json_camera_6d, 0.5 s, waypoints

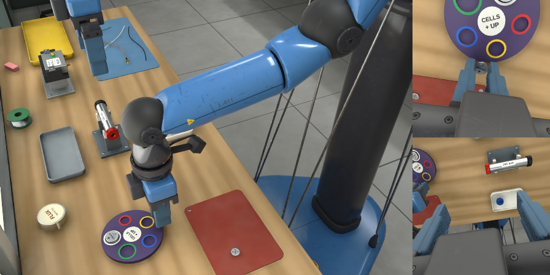R -206 -151 736, 1 75 66, -41 -60 69, 94. L -86 144 761, 2 75 66, -41 -60 69, 19. Camera 649, -1 -75 -66
{"right": {"position": [-0.206, -0.151, 0.736], "rotation": [-0.912, 0.280, -0.299, -0.409, -0.600, 0.688], "gripper": 0.094}, "left": {"position": [-0.086, 0.144, 0.761], "rotation": [-0.912, 0.285, -0.294, -0.409, -0.596, 0.691], "gripper": 0.019}}

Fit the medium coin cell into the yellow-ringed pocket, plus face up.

{"right": {"position": [-0.205, -0.152, 0.736], "rotation": [-0.912, 0.279, -0.299, -0.409, -0.600, 0.688], "gripper": 0.094}, "left": {"position": [-0.110, 0.143, 0.764], "rotation": [-0.913, 0.277, -0.301, -0.409, -0.598, 0.689], "gripper": 0.014}}
